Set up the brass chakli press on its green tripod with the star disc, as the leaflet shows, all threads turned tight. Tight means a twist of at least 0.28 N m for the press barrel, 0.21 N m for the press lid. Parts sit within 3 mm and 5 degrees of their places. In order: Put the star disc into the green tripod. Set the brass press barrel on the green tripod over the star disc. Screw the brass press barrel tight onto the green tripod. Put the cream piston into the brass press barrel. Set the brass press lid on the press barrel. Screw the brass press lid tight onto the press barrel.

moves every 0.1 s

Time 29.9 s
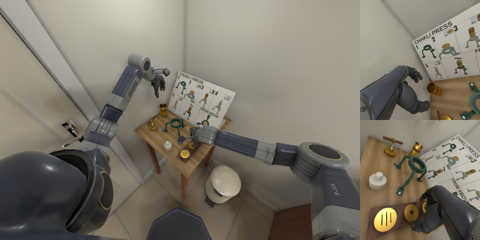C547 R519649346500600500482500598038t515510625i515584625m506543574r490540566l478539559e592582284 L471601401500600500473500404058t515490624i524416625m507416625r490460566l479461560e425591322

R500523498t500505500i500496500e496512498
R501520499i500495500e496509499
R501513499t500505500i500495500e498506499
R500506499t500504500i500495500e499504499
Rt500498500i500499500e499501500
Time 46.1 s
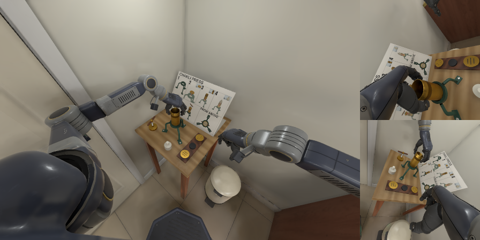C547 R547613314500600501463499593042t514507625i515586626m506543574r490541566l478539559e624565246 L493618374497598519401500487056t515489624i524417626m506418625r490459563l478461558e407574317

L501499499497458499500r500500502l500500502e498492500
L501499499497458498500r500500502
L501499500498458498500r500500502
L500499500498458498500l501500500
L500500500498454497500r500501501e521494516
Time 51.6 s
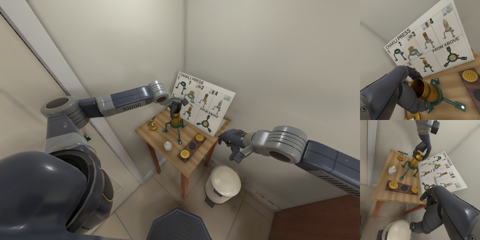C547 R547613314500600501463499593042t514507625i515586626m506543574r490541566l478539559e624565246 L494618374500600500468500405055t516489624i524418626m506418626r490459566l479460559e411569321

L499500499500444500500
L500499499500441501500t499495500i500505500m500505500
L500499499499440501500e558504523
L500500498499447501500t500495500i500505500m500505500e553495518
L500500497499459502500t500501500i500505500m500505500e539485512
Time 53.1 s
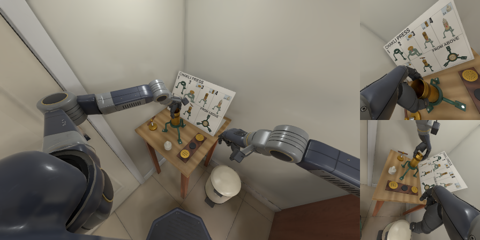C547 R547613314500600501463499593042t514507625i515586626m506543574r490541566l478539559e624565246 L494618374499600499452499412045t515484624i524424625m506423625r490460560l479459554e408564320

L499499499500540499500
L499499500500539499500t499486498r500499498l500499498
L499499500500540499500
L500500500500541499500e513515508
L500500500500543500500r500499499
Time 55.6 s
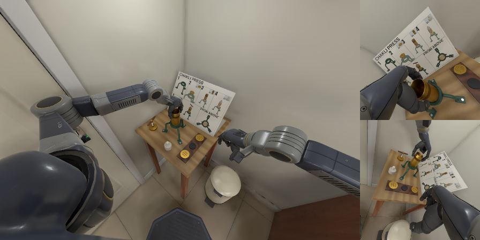C547 R547614314500600501463499593042t514507625i515586626m506543574r490541566l478539559e624565246 L493619374499600500442499418056t516489624i523417625m507418625r490459564l479461559e407565318

L501499500500455500500
L500499500500451500500r500500502e533494522
L500499499500448500500
L500499499500446501500t499498500i500501500m500502500e548501524
L500500499500445501500t499495500i500505500m500505500
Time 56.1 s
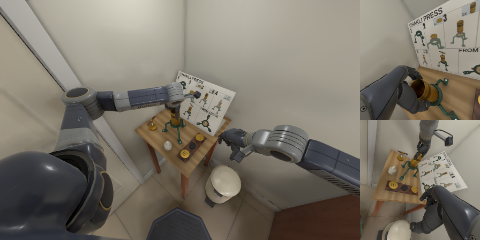C547 R547613314500600501463499593042t514507625i515586626m506543574r490541566l478539559e624565247 L493618374501600500529500404055t515488624i523417625m507418625r490460566l478461559e424563329

L500500498499445501500e553503517
Re500501500 L500500497499453501500t500496500i500505500m500505500e546492512
L500500497499464501500t501501500i500505500m499500500e535485508
L499500497499478501500t501499500i500501500m500502500e522488503
Lt501493499i500503500m500505499r500500498l501500499
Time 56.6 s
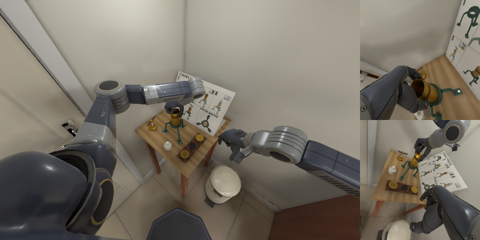C547 R547613313500600500463499593042t514507625i515586626m506543574r490541566l478539559e623565246 L493618374500600500587500450048t515486625i524423626m506421626r490460566l478461559e443560334

Lt501487498i499506499m500507498r500500497l501500497
Lt501486498i499507499m500508498
Lt501485498i499509499m499510498r500500497l501500497
L500498499500508500500t501476495i498514498m499514497r499500497l500500498e495493499
L500498499500519500500t502471493i498516497m499516496l500500498e487482497
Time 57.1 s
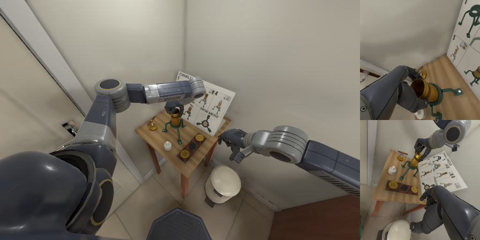C547 R547613313500600501463499593042t514507625i515586626m506543574r490541566l478539559e623565246 L493618374500600500585500447045t516483624i524423626m506423625r490460562l479461555e443559334

L499499499500532500500t501470492m500516495r500500497l500500498
L499499498500543500500t501469492i499517496m500516495l500499498
L499499499500548500500r500499497l500499498
L500499499500550499500l500499498
L500499499500551499500e455501480
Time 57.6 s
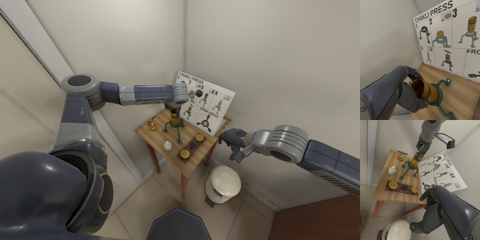C547 R547613314500600501463499593042t514507625i515586626m506543574r490541566l478539559e624565246 L493618374500600499523500403044t515483624i524424625m505424625r490459558l478460552e424554328

L500499498500550500500i498516497r500499498l500499499
L500499499500547500500e466504480
L500499499500543499500
L500499499500539499500r500499499
Re500499501 L499499499500537499500e488513492
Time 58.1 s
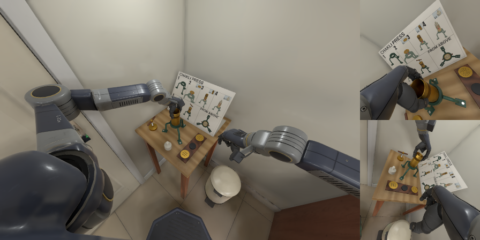C547 R547614314500600501463499593042t514507625i515586626m506543574r490541566l478539559e624565246 L493619374499600499443499418044t515483624i524424625m505424625r490458556l478459551e408557319

L499499499500536499500
L500499499501535499500
L500499500501533500500
L500499500500532500500e511519507
L500499499500531500500
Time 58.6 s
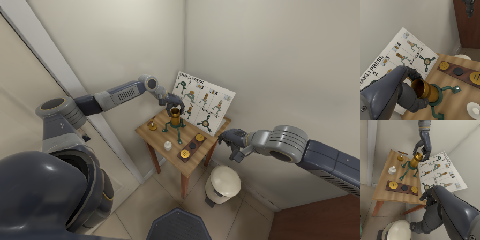C547 R547613314500600501463499593042t514507625i515586626m506543574r490541566l478539559e624565246 L493618374500600500405500468044t515483625i524424625m505424625r490458556l478459551e408568319

L500499499500530500500
L500499499500530500500e522507514
L501499499500531500500
L501499499501531500500
L501499499501530500500e529495516
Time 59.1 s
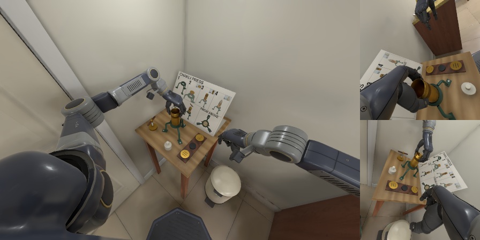C547 R547613314500600501463499593042t514507625i515586626m506543574r490541566l478539559e624565246 L493619374500600500403500524044t516483625i524424626m505424625r490458556l478459551e419572325

L501499499500530501500t500469491m501515495r499499500
L501499499500531501500
L501499499500531500500e538490514
L500499499500531500500
L500499498500531501500t497469491m500514496
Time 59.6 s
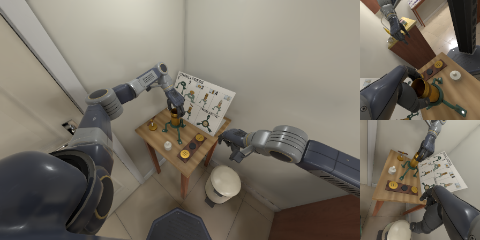C547 R547613314500600501463499593042t514507625i515586626m506543574r490541566l478539559e624565246 L493619374501600500431501572043t520483624i524424626m506424625r490457556l478459551e436567332

L500498498500526501500t494469491
L500498497500515501500
L499499498500498500500t488469491
hold
hold
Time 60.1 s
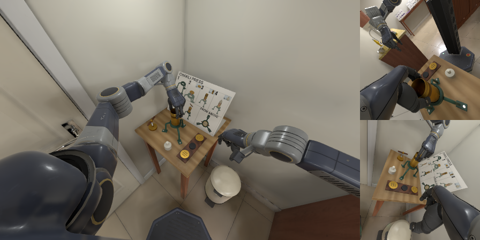C547 R547613313500600501463499593042t514507625i515586626m506543574r490541566l478539559e624565246 L493619374501600499443501582043t521483624i523423626m505425625r490457556l478459551e443567333

Lt489469491i499517496m502514496
hold
Lt493475494i499514497m501511497
L500498498t495490499i500505500m500504499
L500496498500501500500t500501500i500499500m499500500
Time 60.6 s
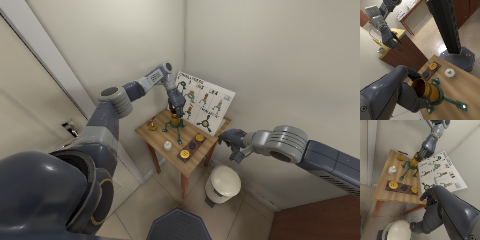C547 R547613313500600501463499593042t514507625i515586626m506543574r490541566l478539559e624565246 L493618374500600500443501582045t521484625i523423626m505425626r490457556l478459551e443567333

L499490498500496500500t500502500i500498500m500498500
L499483497500488500500t499502500i500497500m500497500
L498476494501476500500t500503500i500496500m500496500e465493493
L496471490501465500500t497505500i500496500m500495500r500500503l500501503
L491475480500462500500t496503500i500498500m501496500r500502506
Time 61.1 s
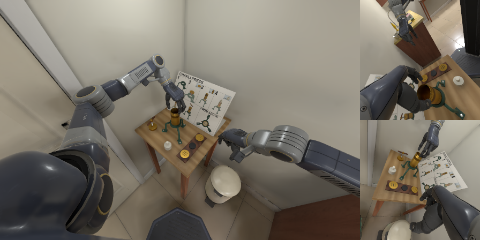C547 R547613313499600500463499593042t514507625i515586626m506543574r490541566l478539559e623565246 L492607371500600501415499553056t519489625i523418626m505419626r490457558l478459553e428564330

L487485471500464499500t496501500r500501504l501502504e441501471
L486493466500466499500t497494500i500504500m501505500r500502507l501501506e444501465
L485502462500462499500t498487500i500511500m501512500l501501505e445499457
L484510460500458500500t499488500i500512500m500513500e448495451
L487520465499459500500t500489500i500512500m500507500
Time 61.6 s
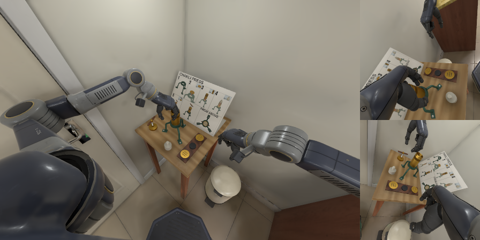C547 R547613314500600500463499593042t514507625i515586626m506543574r490541566l478539559e624565246 L484608353499600501401499483034t515478625i523429626m506430626r490460566l479461559e397562309

L492530474499462499500t500497500m500505500e476491469
L495535482500464499500t500496500
L497534489500465499500t500496499i500503499m500504499
L499532493500467500500t500497500i500500499m500501500
L499532495500466500500e507530508
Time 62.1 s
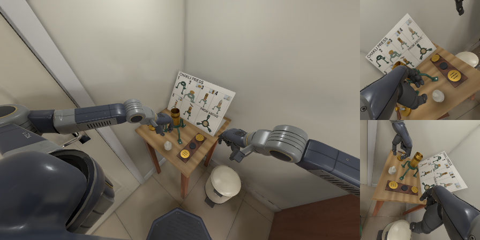C547 R547613314500600501463499593042t514507625i515586626m506543574r490541566l478539559e624565247 L482626346499600500432499427023t515473624i523435625m506434625r490460566l479461560e390559301

L500531498500461500500e513545514
L500526500501462500500
L500519501501472500500
L500512500501483500500
L499506500500492501500
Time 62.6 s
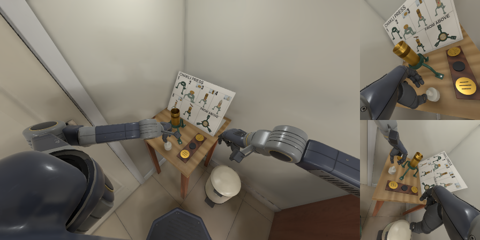C547 R547613314500600501463499593042t514507625i515586626m506543574r490541566l478539559e624565246 L482638346501600500476500403024t515473625i523434625m506433626r490460566l479461560e397579305

L499501499
hold
hold
L500506499
L499513499
L499519499500499500500e502510498
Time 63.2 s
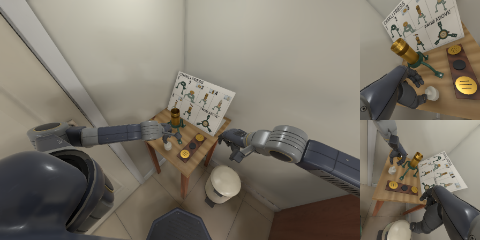C547 R547613314500600501463499593042t514507625i515586626m506543574r490541566l478539559e624565247 L482641346500600499477499403024t515473625i523434625m506433626r490460566l479461560e398581306

L500522499t500495500i500502501m500505500e503510499
L500519499t500494500i500503501m500506500
L500513499i500504500m500506499
L500506499t500494500i500506500m500506500
Lt500495500i500506500m500506500
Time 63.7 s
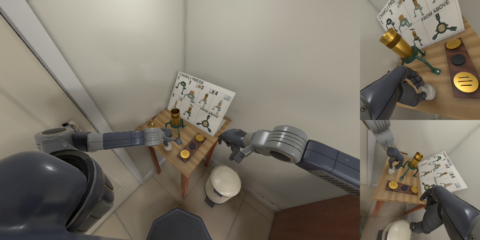C547 R547613314500600501463499593042t514507625i515586626m506543574r490541566l478539559e624565247 L482649346500600499477499403012t515467625i523438626m506440626r490460566l479461560e399586304

Lt500499500i500505500m500501500
Li500506499m500499499
Lt500493498i500503499m500504498
Lt500488497i500503499m500507498r500500498l500500498
Lr500500497l501500497
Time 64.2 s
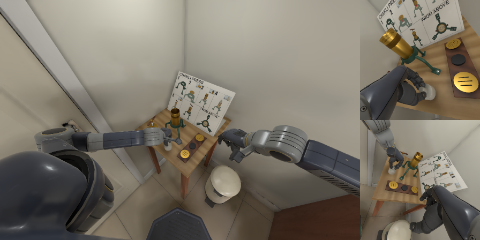C547 R547613314500600501463499593042t514507625i515586626m506543574r490541566l478539559e624565247 L482649346500600499477499403009t515466625i524442626m507442626r490460566l479461559e399586305

Lt501488496i499504498m499506498
L500498499t501488496r500500497l501499497
L500492499i499505498r500500497
L500484499m500507497l500500498
L500473499500499500500r500499497l500500498
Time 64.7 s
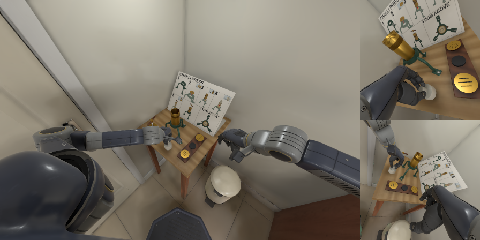C547 R547613314500600500463499593042t514507625i515586626m506543574r490541566l478539559e624565246 L482646346500600500477499403007t516464625i524442625m506442626r490460561l479460555e398584305

L500463499500497500500e500481509
L500454500500496500500r500499497l500499498e501476511
L501448501500495500500t500487496i498506498m499508496r500499497l500499498e502476512
L501446501500494500500t501486495e507474514
L502446503500494500500t501485495i498507498m499509496r500499498l500499499e509472515
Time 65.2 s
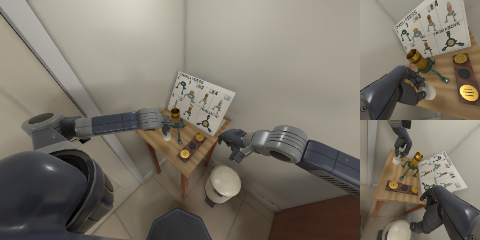C547 R547613314500600500463499593042t514507625i515586626m506543574r490541566l478539559e624565247 L482621346500600500486500401007t516465625i524442625m506442626r490458557l478459552e399572310

L503446507500494500500r500499499l500499499e510472515
L505448512500494500500e514472516
Re500500500 L509453521500494500500e519474518
L513461529500494500500e523477519
L516477537500494500500e528485520
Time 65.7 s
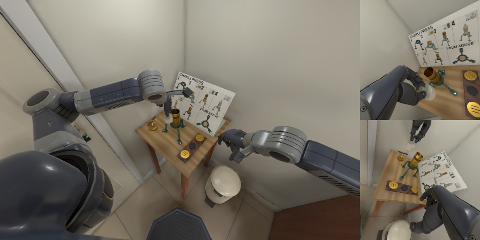C547 R547613314500600501463499593042t514507625i515586626m506543574r490541566l478539559e624565247 L486595356500600500497500400007t516464625i523442626m506442626r490457556l478458551e408558319

L517492542500494500500e528494519
L515503537501495500500e526500516
L511508529501495500500t500486495e521502512
L506510517501496500500
L502510507
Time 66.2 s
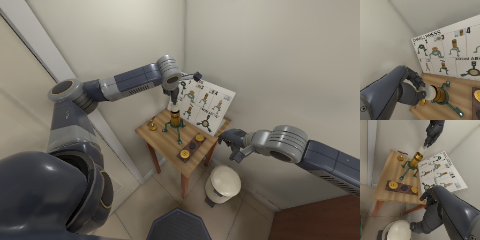C547 R547613314500600500463499593042t514507625i515586626m506543574r490541566l478539559e623565246 L493596373500600499506499400007t516464625i523442626m506443626r490457556l478458551e419557326

L500507500501499500500t499488496i499506498m500507497
Lt499490497i499505498m500506497
hold
L500499499
Lt499489497i499504499
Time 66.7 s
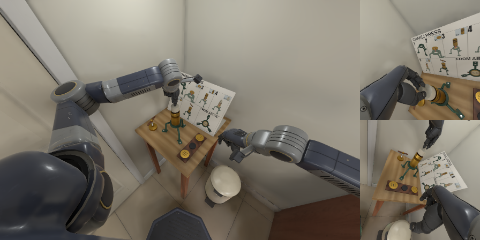C547 R547613314500600501463499593042t514507625i515586626m506543574r490541566l478539559e624565246 L493598374500600500507500400007t516465625i523442625m506443625r490457556l478458551e419558326

L500501499
L499503500
L499504499
L499504499
L500505499
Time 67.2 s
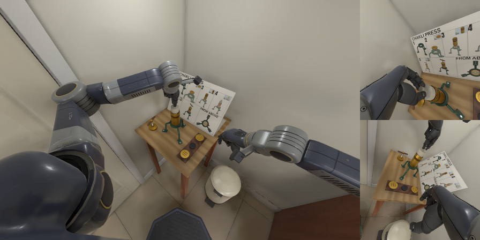C547 R547613314500600501463499593042t514507625i515586626m506543574r490541566l478539559e624565246 L493599374500600500507500400008t515465625i523442626m506442626r490457556l478458551e419559326

L500505499
L500504499
hold
hold
L499499498
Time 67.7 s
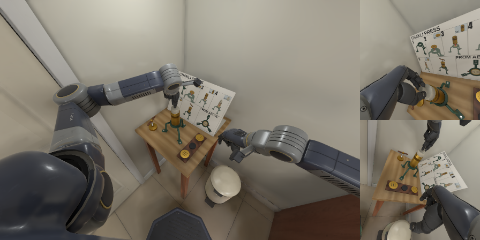C547 R547613314500600501463499593042t514507625i515586626m506543574r490541566l478539559e624565246 L493601374500600500507500400008t515465625i523442626m506442626r490457556l478458551e419560326

L499504498
L500510499
L500515499
L500517499e500506500
L500515499
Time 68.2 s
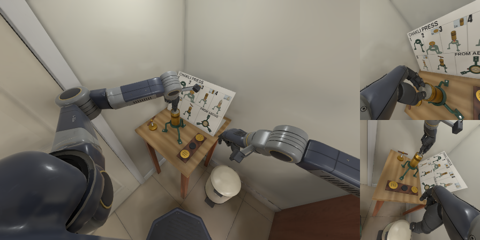C547 R547613314500600500463499593042t514507625i515586626m506543574r490541566l478539559e624565246 L493608374500600500507500400008t515465625i523442626m506442626r490457556l478458551e419563326

L500510499t499492498i500504499m500505498
L500505499t500497499i500501499m500502499
L499503499t500501500i500499500m500499500
Lt500502500i499497500m500498500
Lt500503500i499496500m500497500
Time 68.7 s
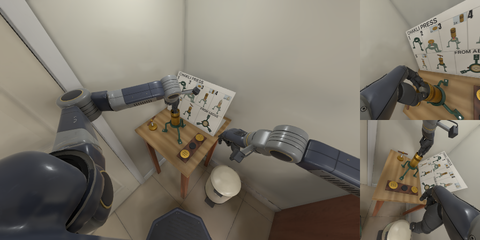C547 R547613314500600501463499593042t514507625i515586626m506543574r490541566l478539559e624565246 L493611374500600500507500400012t515467625i523440626m506440626r490457556l478458551e418564326

Lt500504500i500496500m500496500
Lt500504500i500496500m500495500r500500503l501501504
Lt500502499r500501504l500501503
L500499499i500499500m500495500r500502507l501502506
Lt500503499i501498500m500494500r500501504l500501503
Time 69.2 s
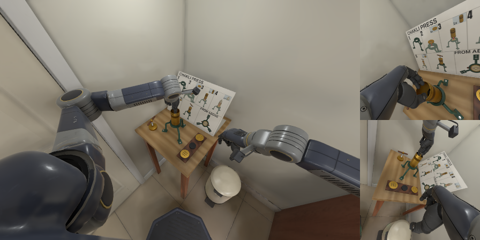C547 R547613314500600501463499593042t514507625i515586626m506543574r490541566l478539559e624565247 L493611374500600500507500400018t515470624i523436625m506437625r490459562l478460556e418564326

L499493499500498500500t500504500i501497500m501493500r500499503l500500503
L496487500500494500500m501493501r500500502l500500502
L485485503500488500500m500499500
L473485506500483500500m500502500e495490498
L461488510500480500500t500499500r500501502l501500501e489492494
